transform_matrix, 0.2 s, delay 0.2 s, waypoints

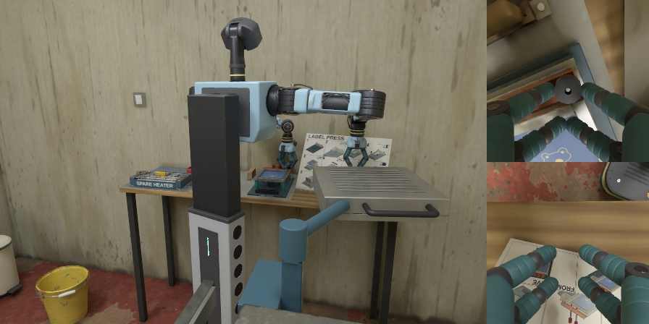R 406 -380 1030, 0 0 -100, -35 94 0, 21, tips 19 -18 131, 19 18 131, -19 18 131, -19 -18 131. L 507 21 946, 0 1 -100, -7 -100 -1, 23, tips 19 19 131, 19 -20 131, -19 -9 127, -19 6 127. Base. Camera -1067 -850 1426, 78 58 -25, 59 -81 -2
right matrix: -0.937 -0.350 0.000 0.406 -0.350 0.937 0.004 -0.380 -0.001 0.004 -1.000 1.030; gripper: 0.021; thumb: 0.019 -0.018 0.131; index: 0.019 0.018 0.131; middle: -0.019 0.018 0.131; ring: -0.019 -0.018 0.131
left matrix: 0.998 -0.067 -0.002 0.507 -0.067 -0.998 0.006 0.021 -0.003 -0.006 -1.000 0.946; gripper: 0.023; thumb: 0.019 0.019 0.131; index: 0.019 -0.020 0.131; middle: -0.019 -0.009 0.127; ring: -0.019 0.006 0.127
base: 0.000 0.000 0.000

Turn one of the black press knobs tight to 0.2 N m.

right matrix: -0.937 -0.350 0.002 0.406 -0.350 0.937 0.015 -0.380 -0.007 0.013 -1.000 1.030; gripper: 0.020; thumb: 0.018 -0.018 0.131; middle: -0.019 0.017 0.131; ring: -0.019 -0.017 0.131
left matrix: 0.630 0.776 -0.004 0.514 0.776 -0.630 0.001 0.005 -0.002 -0.003 -1.000 0.946; gripper: 0.034; thumb: 0.019 0.026 0.130; index: 0.019 -0.025 0.131; middle: -0.019 -0.022 0.130; ring: -0.019 0.023 0.130
base: 0.000 -0.001 0.000
